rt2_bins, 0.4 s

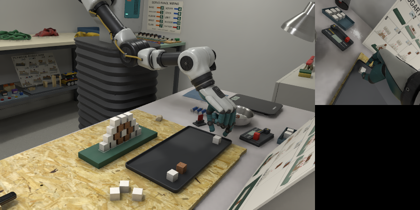R 687 -146 59, 0 0 -100, 98 17 0, 14, tips 15 27 124, 15 68 126, 6 43 74, -10 40 66, -22 39 59. Base. Camera 1059 -803 399, -65 67 -35, 70 71 6

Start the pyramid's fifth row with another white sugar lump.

0 128 128 120 128 128 128 217 128 128 128 128 128 128 128 128 128 128 128 128 128 128 128 128 128 128
